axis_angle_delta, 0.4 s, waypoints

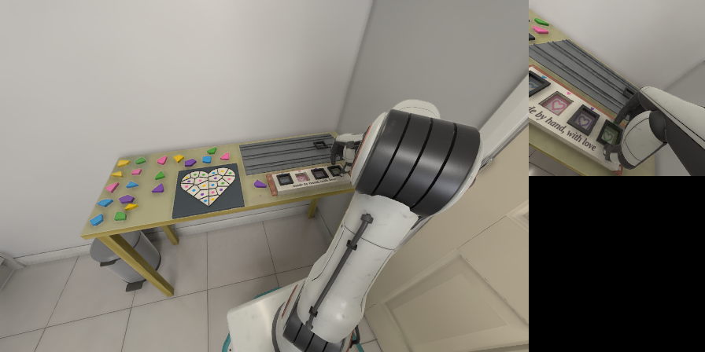R 496 -379 56, 1 4 -100, 99 -13 1, 31, tips 22 30 177, 22 103 178, 9 62 105, -14 57 93, -30 55 84. Base. Camera 18 127 603, 68 -25 -69, -34 -94 0

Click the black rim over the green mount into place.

position: 0.0 0.1 -0.3; rotation: -0.98 0.21 0.00 1.9; gripper: 2.2; thumb: 0.0 0.6 0.0; index: 0.0 -0.6 0.0; middle: 0.0 0.0 0.0; ring: 0.0 0.1 0.0; little: 0.0 0.1 0.1
